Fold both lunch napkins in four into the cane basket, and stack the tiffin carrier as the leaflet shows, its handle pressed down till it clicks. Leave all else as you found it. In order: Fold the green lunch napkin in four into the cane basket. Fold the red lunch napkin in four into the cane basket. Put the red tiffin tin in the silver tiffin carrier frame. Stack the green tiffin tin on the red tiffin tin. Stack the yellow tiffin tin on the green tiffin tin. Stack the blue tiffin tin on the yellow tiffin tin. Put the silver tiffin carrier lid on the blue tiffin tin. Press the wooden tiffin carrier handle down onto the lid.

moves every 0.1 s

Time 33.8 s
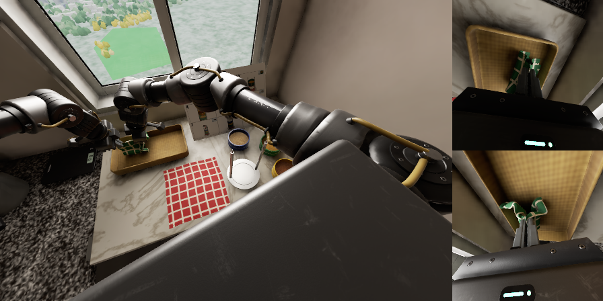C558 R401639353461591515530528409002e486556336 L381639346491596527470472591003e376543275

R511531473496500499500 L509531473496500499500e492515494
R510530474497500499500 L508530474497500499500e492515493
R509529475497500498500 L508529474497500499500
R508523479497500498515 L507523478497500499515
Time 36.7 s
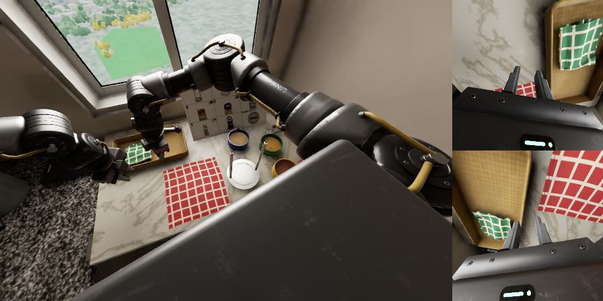C558 R430635332479598498568513427029e500549348 L406635309501599512511488599030e367535265

R524504502500482496500 L533504478498519500500e511499512
R524504503500481496500 L535504478498519500500
R523504503501481497500 L535504479498519500500
R522504502502482497500 L537505478498520500500
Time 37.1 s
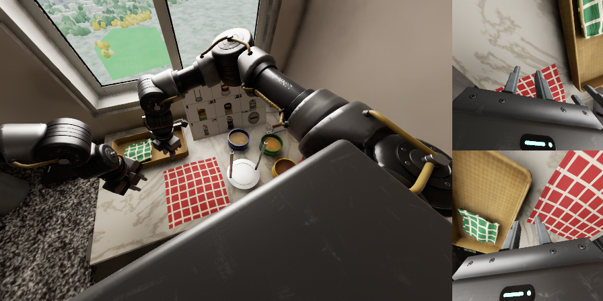C558 R439637333485599494585509448029e505547351 L420637300503600508538491592030e372535271

R519505500502482497500 L537505479498520501500
R517506500502482497500 L539506480498519501500
R517507500502481497500 L540506481498519501500
R517506500502481497500e501494500 L541506482498519501500e535504527
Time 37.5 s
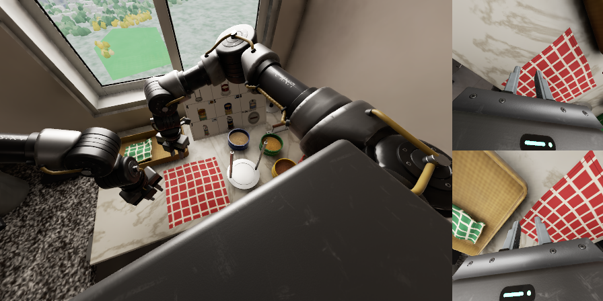C558 R447639334491599494596507472029e507546353 L436639292503600505562494578030e383537280

R516507499502481497500 L542507483498519501500
R514507497502482498500 L542507484499519502500
R513508495503482498500 L543508485499519502500
R513508494503482498500 L544508487499519501500
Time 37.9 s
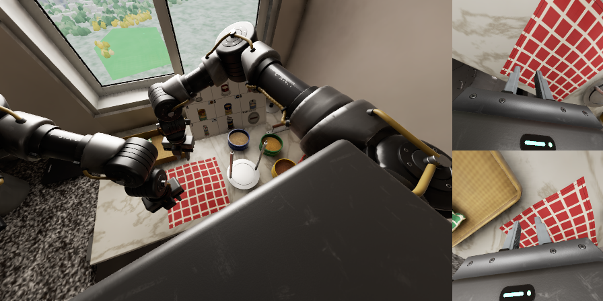C558 R453643333496600496600504499029e507545353 L453643285502600502581497559030e401541292

R512508493503482498500 L544509488499519501500
R511508493503482498500 L542508489499519502500
R510507494503484499500 L537507491499516501500e541514511
R508505496502488499500 L529506492499513501500e529519506
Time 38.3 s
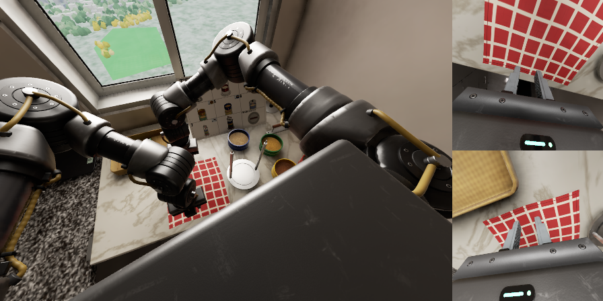C558 R457646330499600499597501524029e506545352 L470646280500600500593500536030e421546298

R504503498501494499500 L516503495e514514503
hold
L500500500
hold
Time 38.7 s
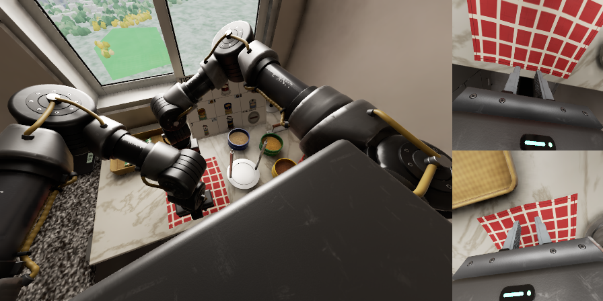C558 R459646329500600500596500529029e506545352 L474646279500600500595500530030e425549299

R500502499 L500502500
R499512501500499500500 L499512501
R497523502e494515496 L497523501
R496527502e495518496 L497527501
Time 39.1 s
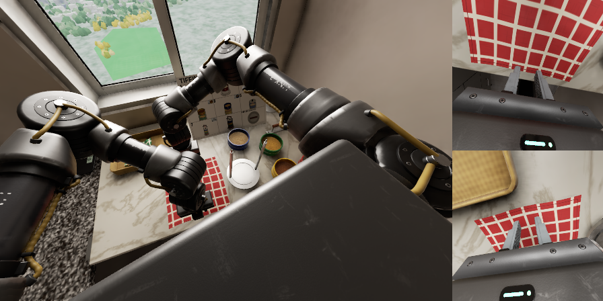C558 R458651330500600500595500530029e504548351 L474651280500600500595500530030e424553299

R497524501500500500495e496516497 L498523501500501499495e494524496
R499515500 L500514500e495519496
R501506499 L500506499500500500500e497510498
L500501500501500500495
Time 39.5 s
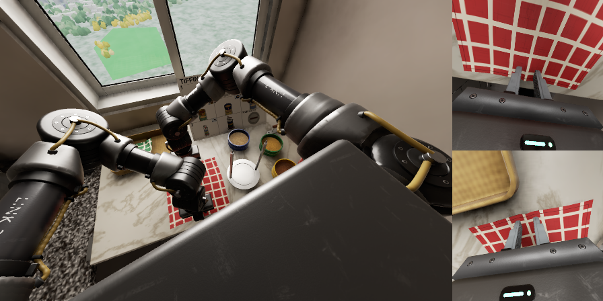C558 R457658330500600500595500530024e503553350 L474658280500600500596500530025e423561297

R501502500500500500495 L500501500500500500495
L499502500500500500495
R500501501499500500495 L499501500500500500495
L499501500500500500495
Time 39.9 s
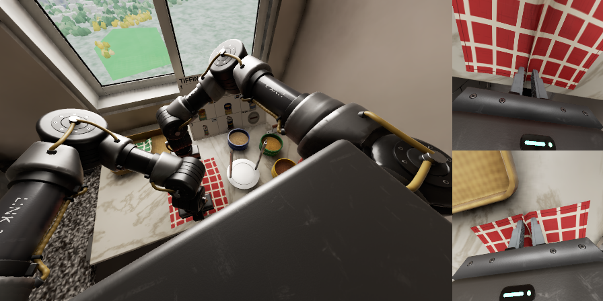C558 R457658330500600500595500530015e503553350 L474658280500600500596500530016e422561298

R500502501500500500495 L500501501500500501495
hold
R500502500500500500497 L500501500500500500497
hold
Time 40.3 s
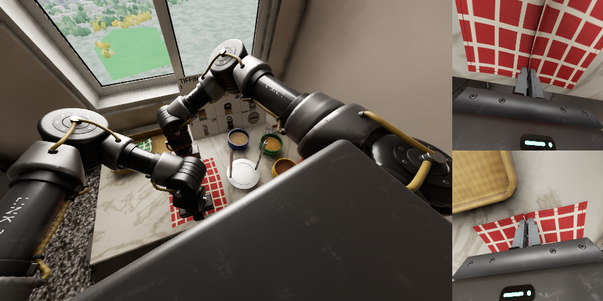C558 R457658330500600500595500530005e503553350 L474658280500600500596500530006e423561298

R500502500500500500497 L499501500500500500497
R500496500 L499496500
R501483501 L500483500
R500469501 L500469500
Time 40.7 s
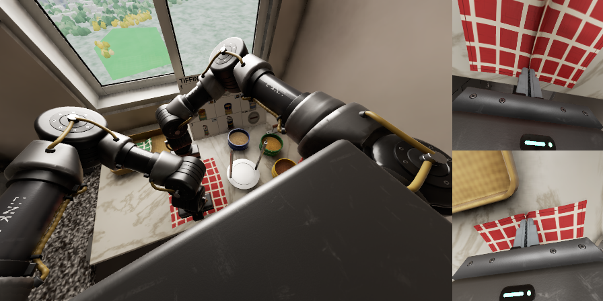C558 R458655330500600500595500530002e504551350 L474655280500600500596500530002e423559298

R500457500 L500457500
R500451499500500500505 L500452500500500500505
R500449499e506460500 L500449499
R500451500 L500451499
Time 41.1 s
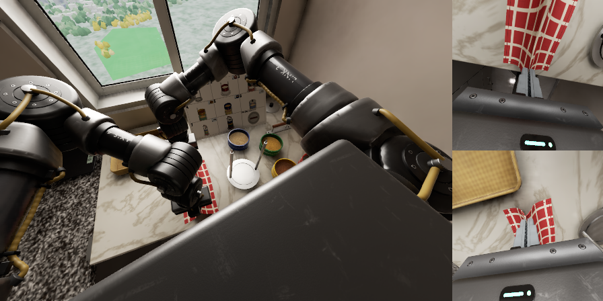C558 R457636330499600500595501530002e507537352 L474636280500600500596500530002e422542298

R500457500 L500457500
R500468500 L500468500
R500483500 L500484500
L500495500
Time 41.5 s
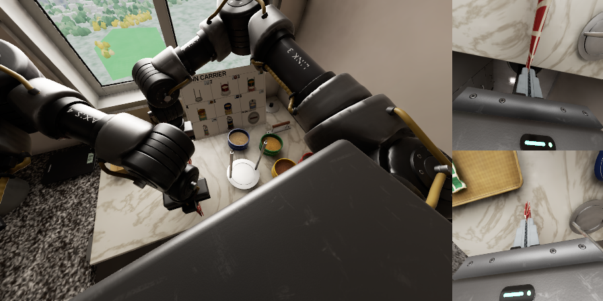C558 R457623330500600500595500530002e509527351 L473623280500600500596500529002e420530297

hold
hold
hold
hold
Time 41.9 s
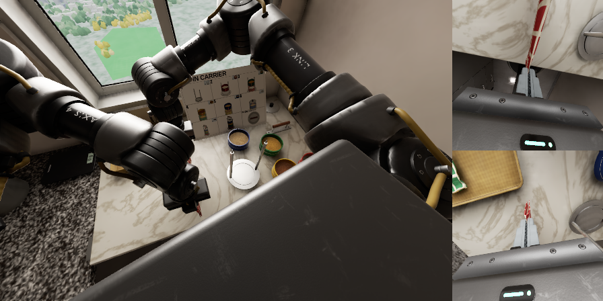C558 R458623330500600500595500530002e509527351 L474623280500600500596500529002e421530296

hold
hold
hold
hold
hold
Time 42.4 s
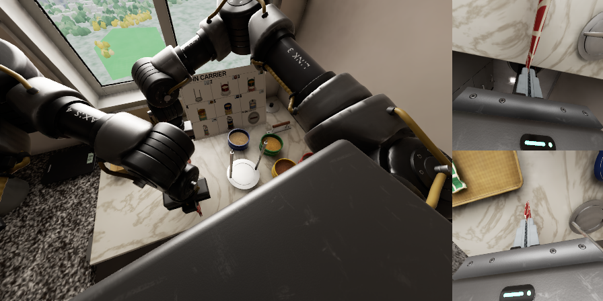C558 R458623330500600500595500530002e509527351 L474623280500600500596500529002e421530296

R490509497499500502490 L490510496500499500490
R480519494499500504500 L480520493
R472526491498500505500 L471526490e479517497
R468527491498500506500 L468526490e481509495
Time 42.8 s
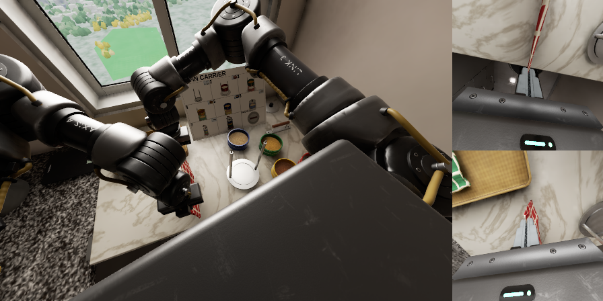C558 R451629328496600498595505530002e505533350 L467629277500600500595500530002e415535296

R468527490498500507500 L468527490e478513494
R470526490499500507500 L470526490e474520493
R470525490499500507500 L470526490
R469527490498500507500 L468527489
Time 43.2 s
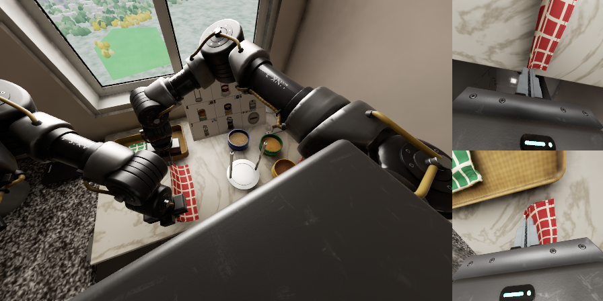C558 R438641324487599496594514530002e498544347 L454641273500600500595500530002e404543293

R469527490498500507500 L468527489
R469526490498500507500 L469526490e463533479
R472522491499500506500 L472523491
R477517493499500505522 L477519492500500500522
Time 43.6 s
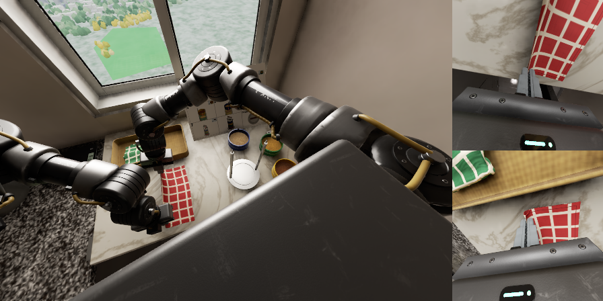C558 R426651320478597493593523530002e493554342 L442651269500600500595500530002e389555285

R486511495 L486512495
hold
R500501500500500501500 L500501501
L501500501500500501500
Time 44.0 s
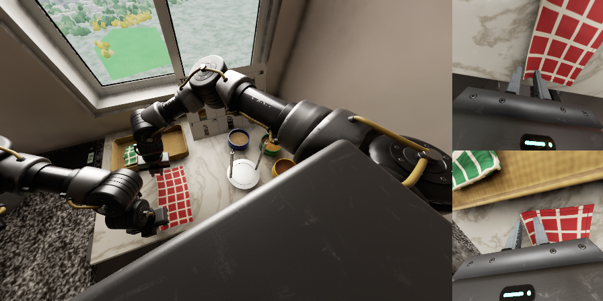C558 R422654319476597492592525530024e491558340 L438655268501600500595499530024e384559281

hold
hold
hold
hold
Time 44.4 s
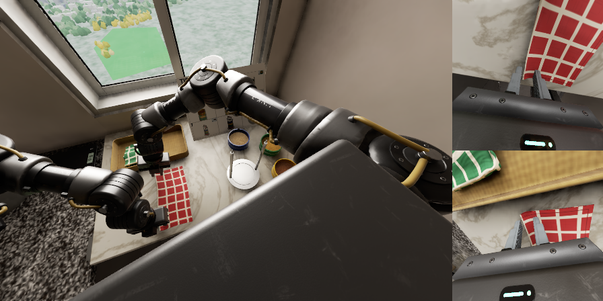C558 R422654319475597492592526530024e491558341 L438655268500600500595500530024e385559282

hold
hold
hold
hold
L500499501
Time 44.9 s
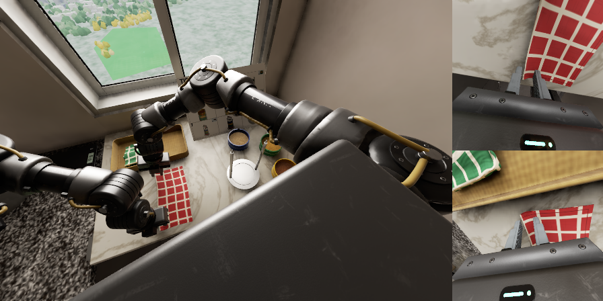C558 R422654319475597492592526530024e491558341 L438654268500600500595500530024e385559282

hold
hold
hold
R501490500500506500521 L499491500500495500521
R504482500500511500500e504487505 L498483500500489499500
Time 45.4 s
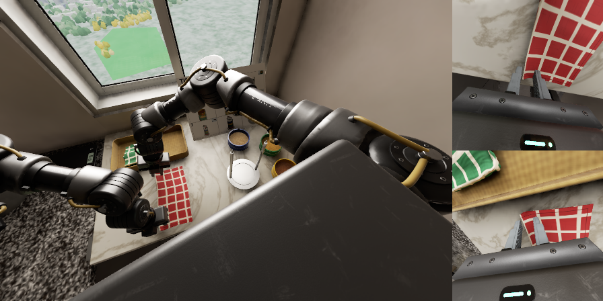C558 R422653319475597493593526527024e491557341 L438653268500600500595500533024e385557282

R510482500500516499500e505487506 L495483501499484499500
R518490500500518497500 L491489502497482498500
R521494499500519496500 L488493503496481498500
R521496499500519496500 L487495504496481497500
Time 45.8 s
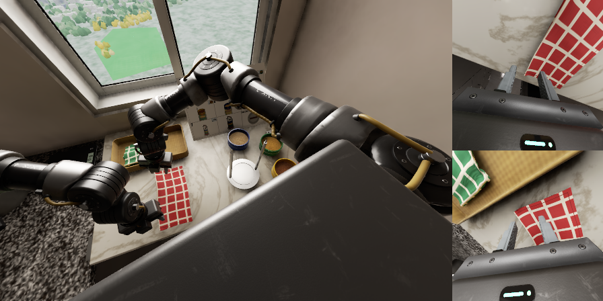C558 R428647319477597499597523504045e494553344 L434647269503600497584499554045e379551278

R522497498500520496500 L488497505496480497500
R522498496499519497500 L489497506497481497500
R520498494499519497500 L491497508497481497500
R520498493499519496500 L492497510497481497500
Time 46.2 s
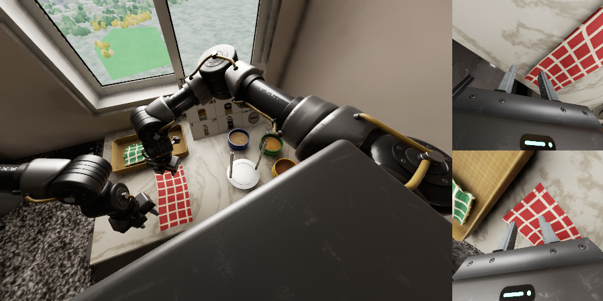C558 R437646318482598504595519476045e496554345 L430646272508599494566499576045e370549270

R518498492499519496500 L493498512498481497500
R517498491499519496500 L493498512498481496500e488496486
R516499490498520496500 L495499512498481496500
R514499489498519497500e494493496 L497499513498481496500
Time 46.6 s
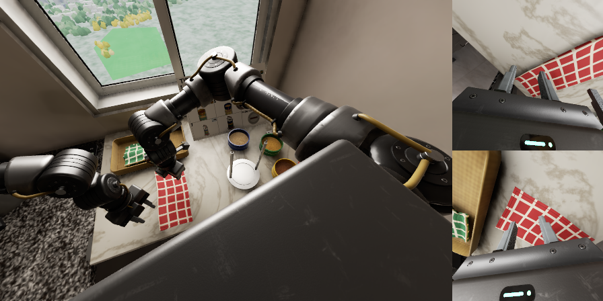C558 R444645314488599506586513450045e496554345 L427646277515599493542499591045e366548264

R513500488498519497500e491489494 L499499514499481496500
R511499488498519497500e493493495 L500499516499480496500
R510500486497520497500e495498496 L501500516499481496500
R509500487497520497500e492493494 L502500516500481496500
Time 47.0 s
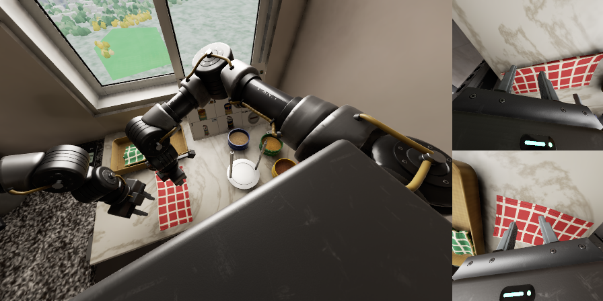C558 R449645309494600506569508428045e493552343 L427645283522597497516500599045e363550261

R507502488497519498500e494495495 L504501515500481496500
R504501488497519498500e494501495 L506500515500481495500
R503501488497519498500 L507500516501481495500
R503502488497519498500 L508502515501481496500
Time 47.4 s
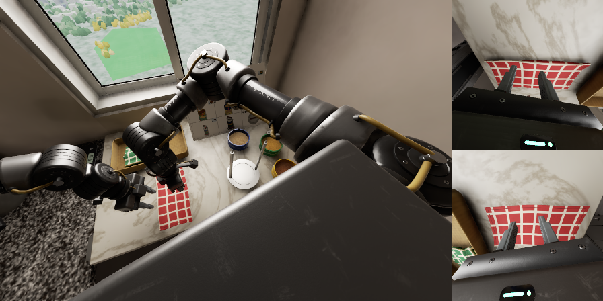C558 R451646304498600503547503412045e491551341 L429645290529596504488500599045e361552259

R502501490497516499500 L507500514501484497500
R502502492498513499500e498500498 L506501510500488497500
R501501495499507499500e498496498 L503500506500493498500
Re498497498
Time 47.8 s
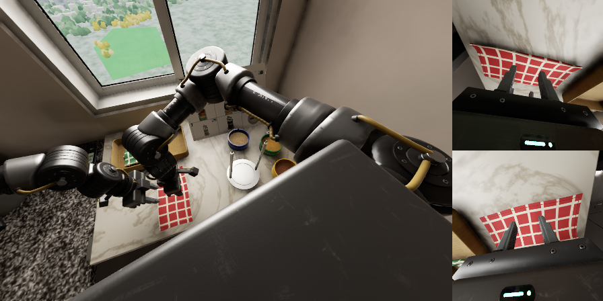C558 R451647300500600500530500405045e490553340 L431646294531594510470500596045e361555258

hold
hold
R501512500 L502512499
R502523499500501500500 L503523499
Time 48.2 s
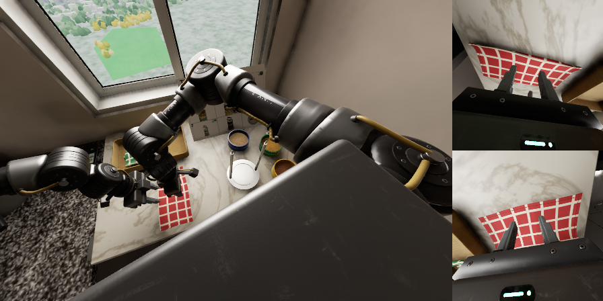C558 R452649300500600500530500405045e490555340 L431649294531594510470500595045e362557258

R502528499 L502528498
R501523500500500500492 L500523500500501500492
R501515499 L500516499
R501507499 L501507500
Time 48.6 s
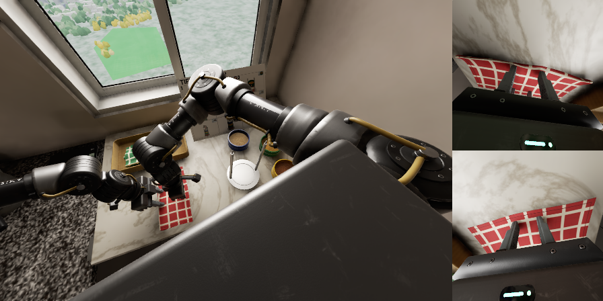C558 R452659300500600500529500404037e490562339 L432658294532594509471500596044e363565258

hold
L500503500500500501497
R500503501500500500492 L500503500500500500492
hold
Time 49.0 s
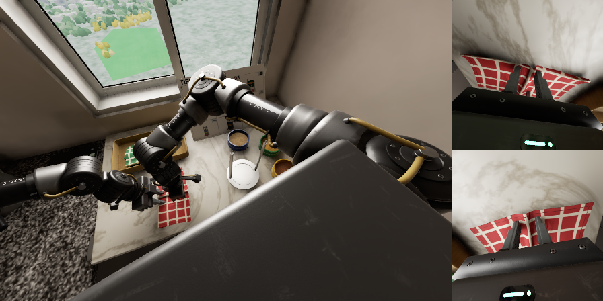C558 R452659300500600500529500404029e489562339 L432658294531595510471500596029e363565259

R500503501500500500497 L499503500500500500497
hold
R500503501500500500493 L499503500500500500493
hold
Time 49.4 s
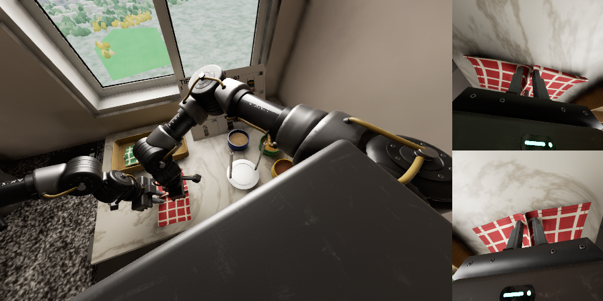C558 R452659300500600500529500404019e489562339 L432658294531594510471500596020e363565259

hold
hold
R500503501499500500492 L499503500500499501492
hold
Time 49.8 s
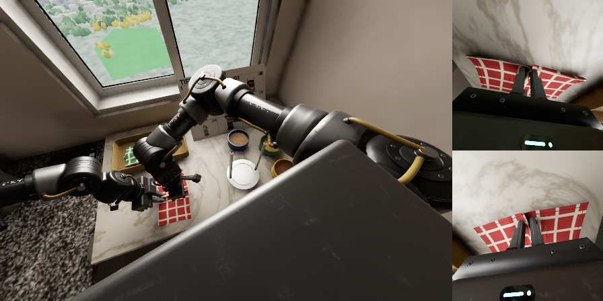C558 R452659300500600500529500404012e490562339 L432658294531595510470499596013e363565259

hold
hold
R500503501500500500495 L499503500499500500495
hold
